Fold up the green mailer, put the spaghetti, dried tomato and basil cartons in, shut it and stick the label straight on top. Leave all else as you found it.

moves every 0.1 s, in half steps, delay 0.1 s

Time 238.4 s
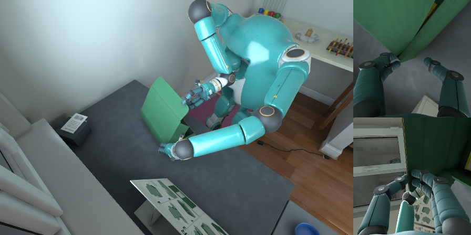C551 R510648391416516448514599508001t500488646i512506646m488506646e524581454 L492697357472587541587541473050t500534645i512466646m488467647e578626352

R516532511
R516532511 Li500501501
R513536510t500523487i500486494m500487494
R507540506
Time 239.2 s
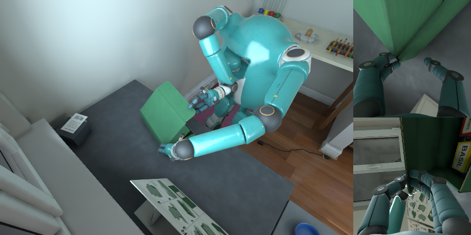C551 R517660395416509447508600504000t500487646i512501644m488501644e529594447 L492697357471587540587541474052t500534645i512462648m488467647e578627353

R489520494 Li500509498
Li500510498
Li500510498
Rt500521489i500487493m500487493 Li500510498
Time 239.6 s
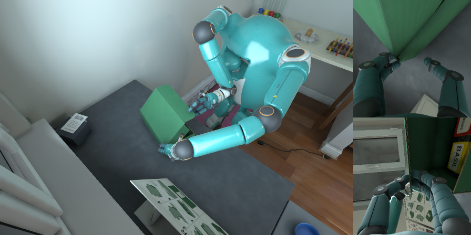C551 R516664395416509447508600504000t500488645i512503645m488503645e529597446 L492697357471587541587541474051t500534645i512463647m488467647e578627352

R492506497 Li500510498
R486516493502500499500t500519491i500489495m500489495 Li500511498
R480526489501500502500t500518492i500490495m500490495
R480534489t500517492 Li500512498
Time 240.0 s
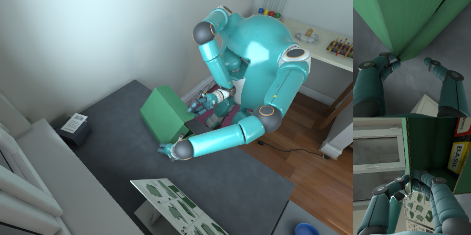C551 R515665394416508447508600504000t500488645i512503645m488503645e529598446 L492697357471587541587541474051t500534645i512464647m488467647e577626353

R483532492t500516493
R489522494t500515494 Li500513498
Rt500513494
Rt500513495
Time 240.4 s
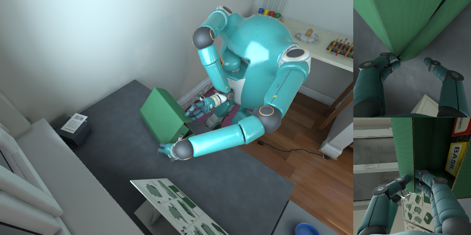C551 R513670393415507447506600503000t500489644i512505646m488505646e529603445 L492697357471587541587541474050t500534645i512465647m488467647e577626353

Li500512498
Rt500510497i500489495m500489495
R497496499502502495500t500504499i500496498m500496498 L503502503i500512497
R498484501504502494500t500499500i500501500m500501500 L503502501
R498474501506502493500t500498500i500502500m500502500 L502502499
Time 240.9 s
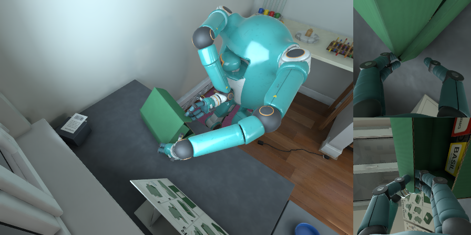C551 R513669393415508447507600503000t500489645i512506646m488506647e529602445 L491697357471587541587541474049t500534645i512467647m488467647e577626353

R496472500506502493500t500497500i500503500m500503500 L500502500i500510498
R496474500506500493500t500496500i500504500m500504500e494462511 L499502498i500508499
R497476499506500493500t500488500i500514500m500514500
R499476498505500491500t500478500i500522500m500522500 Li500504500
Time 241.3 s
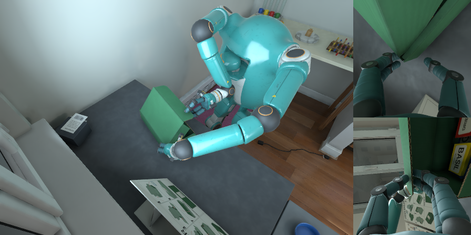C551 R513663393416513448511599506007t500485645i512509647m488509647e527595447 L491697357471587541587541473047t500534645i512472645m488467647e577627353

R497476499505500491500t500473499i500520500m500520500 Li500502500
R503478503508500488500t500486500i500515500m500515500 Li500499501
R511486506513500481500t500499500 Li500498501
R516490511515502476500t500506501 Li500497501
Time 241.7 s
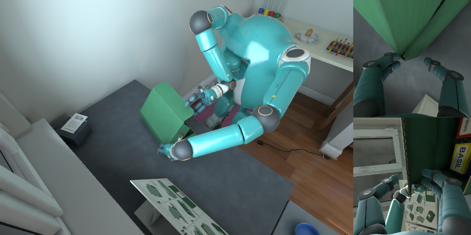C551 R513659393417521449518598510053t500460645i512530647m488529647e525588451 L491697357472587541587541473046t500534645i512474646m488467647e577627353

R516492512517502470500 Li500496500
R518490512519500470500 Li500495500
R517486510517500470500
R516486511517500470500 Li500497500
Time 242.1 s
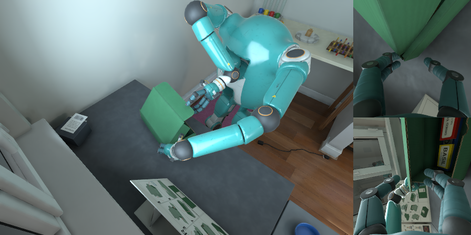C551 R517657396423543453537590522050t500466646i512533647m488533647e519581457 L491697357472587541587541473048t500534645i512470646m488467647e577627353

R515486509518500472500
R510490507512500482500
hold
R502500499501500497500
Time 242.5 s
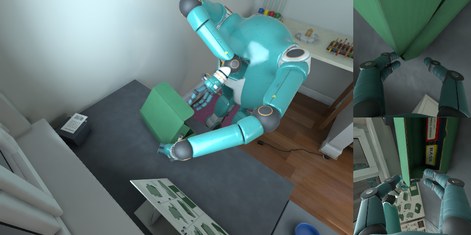C551 R520654398433562459553579532050t500466646i512533647m488533647e514577464 L491697357472587541587541473049t500534645i512468646m488467647e577627353

hold
hold
R483490492514500478500
R469478485531498456500
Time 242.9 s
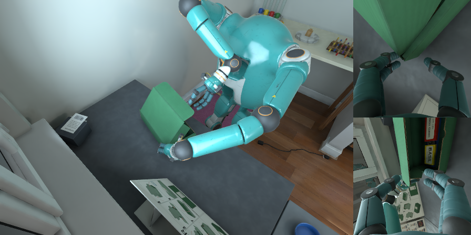C551 R521654398434563459554578532050t500466646i512533647m488533647e514577464 L491697357472587541587541473049t500534645i512467646m488467647e577627353

R464472483535498445500
R469476485534498443500
R463482481535498445500
R452488480534498448500
